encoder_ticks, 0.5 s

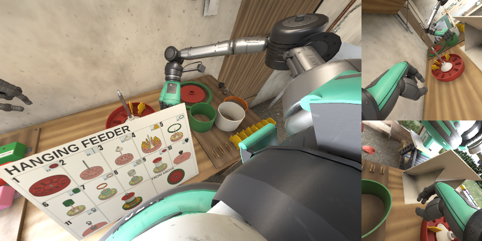R joints 100 53 -114 93 135 -86 -111, 375 -199 120, -9 6 -99, -78 61 11, 15, tips 15 32 124, 24 62 125, 6 62 125, -10 40 66, -21 38 59. L joints 79 53 -68 69 131 -75 -71, 558 230 239, 6 -34 -94, -16 93 -34, 5, tips 15 -33 125, 16 -61 126, 6 -44 75, -10 -40 66, -22 -39 60. Torso joints 319. Base. Head -31 50. Camera 88 -40 517, 50 -33 -80, -52 -85 3
3186,2649,756,3111,3586,1073,781,15,15,32,124,24,62,125,6,62,125,-10,40,66,-21,38,59,2946,2656,1276,2829,3542,1196,1236,5,15,-33,125,16,-61,126,6,-44,75,-10,-40,66,-22,-39,60,319,0,0,2048,1690,2620

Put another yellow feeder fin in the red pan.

3246,3030,744,3340,3515,1089,908,15,14,32,124,24,62,125,6,62,126,-10,40,66,-21,39,60,2946,2656,1276,2828,3542,1197,1235,4,15,-33,124,15,-62,126,6,-44,74,-10,-40,66,-21,-39,60,320,0,0,2048,1690,2620
